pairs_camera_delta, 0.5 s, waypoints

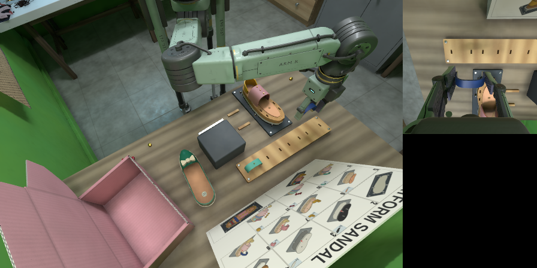R 337 -76 619, 11 48 87, -86 48 -15, 59. Base. Camera 1441, -11 -47 -88

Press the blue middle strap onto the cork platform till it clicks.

position x=-93 y=-42 z=+37 rotation rx=+0.7 ry=-0.2 rz=+0.3 grip=-11 | base forward=+0 left=+0 turn_left=+0.0
